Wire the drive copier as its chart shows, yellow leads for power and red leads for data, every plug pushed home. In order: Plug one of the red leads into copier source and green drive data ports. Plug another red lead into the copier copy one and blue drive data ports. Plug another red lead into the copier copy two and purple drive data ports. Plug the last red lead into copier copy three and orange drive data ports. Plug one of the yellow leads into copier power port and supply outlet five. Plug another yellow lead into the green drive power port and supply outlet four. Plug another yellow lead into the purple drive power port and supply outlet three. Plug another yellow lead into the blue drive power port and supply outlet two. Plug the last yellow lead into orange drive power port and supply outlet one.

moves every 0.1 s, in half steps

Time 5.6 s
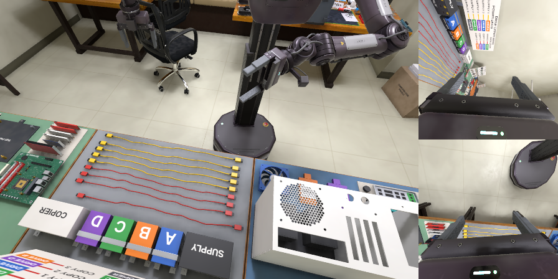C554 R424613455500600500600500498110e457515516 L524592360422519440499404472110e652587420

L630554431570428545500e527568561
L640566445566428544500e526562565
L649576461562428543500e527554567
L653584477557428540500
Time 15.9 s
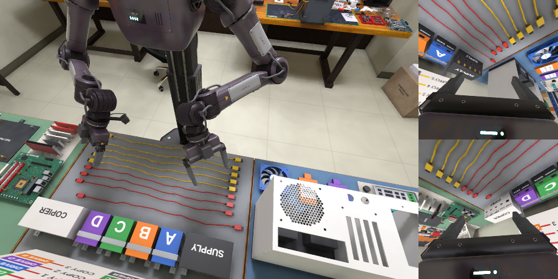C554 R388648341455582464563500422110e362613433 L496648320528582450588499548110e554606405

B517472491
B513477492
B509484494
B505491497
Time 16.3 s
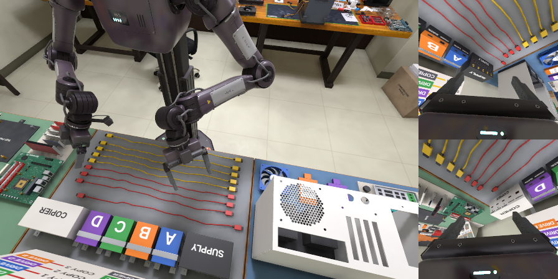C554 R376648340455582465561500421110e350613432 L483648316527582449589499546110e541606400

hold
hold
hold
hold
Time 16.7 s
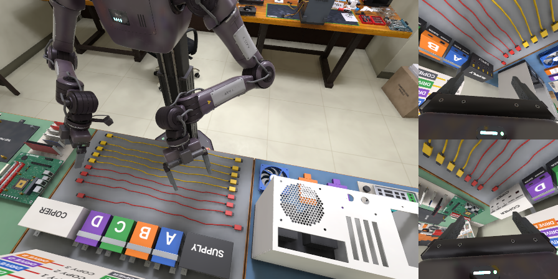C554 R377647340454582465561500421110e349613432 L484648316527582449589500546110e540606399

hold
hold
hold
hold
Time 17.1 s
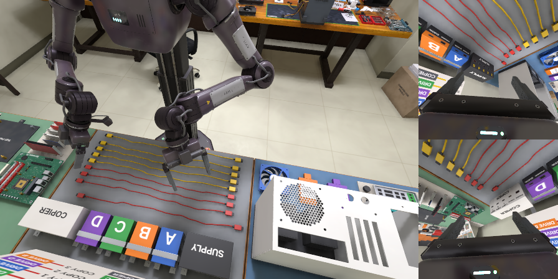C554 R376648340455582465561500421110e349613432 L484648316527582449589500546110e540606399

R497498497501506496460 L511498495501494502460
R493500491504514491460 L523500487502486501460
R488508480508526483460 L541508474505472503460
R486518473510534476500 L554516464507462504500
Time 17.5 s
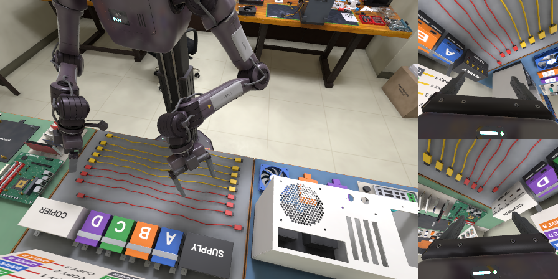C554 R375648337457586473552499414108e355616430 L489648313531583454583500556104e537609400

R483536469511540472460 L566534459508458506460
R483550467509542471460 L569552458507456509460
R483562467504542470460 L569564456507454509460
R481572470502542470460 L569570456507454509464
